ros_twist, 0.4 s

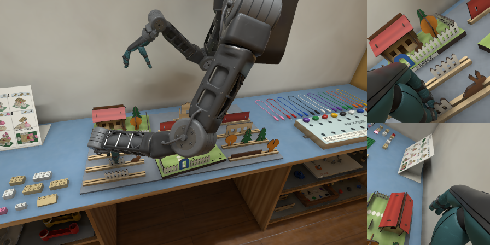R 459 -160 356, 0 0 -100, 100 0 0, 96, tips 15 -12 123, 21 106 124, 4 106 125, -13 107 122. L 500 174 53, 0 1 -100, -32 95 1, 0, tips 16 -41 124, 21 -55 125, 4 -55 124, -10 -40 67. Base. Camera 149 807 705, 7 -82 -57, -100 -9 0

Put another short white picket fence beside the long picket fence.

right_twist: {linear: {x: 0.000, y: 0.000, z: 0.000}, angular: {x: 0.00, y: 0.00, z: 0.00}}
right_gripper: {position: 0.096}
right_thumb: {thumb_x: 0.000, thumb_y: 0.000, thumb_z: 0.000}
right_index: {index_x: 0.000, index_y: 0.000, index_z: 0.000}
right_middle: {middle_x: 0.000, middle_y: 0.000, middle_z: 0.000}
right_ring: {ring_x: 0.000, ring_y: 0.000, ring_z: 0.000}
left_twist: {linear: {x: -0.006, y: -0.001, z: 0.046}, angular: {x: 0.00, y: 0.00, z: 0.00}}
left_gripper: {position: 0.000}
left_thumb: {thumb_x: -0.003, thumb_y: -0.005, thumb_z: -0.004}
left_index: {index_x: 0.000, index_y: 0.001, index_z: -0.002}
left_middle: {middle_x: 0.000, middle_y: 0.001, middle_z: -0.003}
left_ring: {ring_x: 0.000, ring_y: 0.000, ring_z: 0.000}
cmd_vel: {linear: {x: 0.000, y: 0.000}, angular: {z: 0.000}}
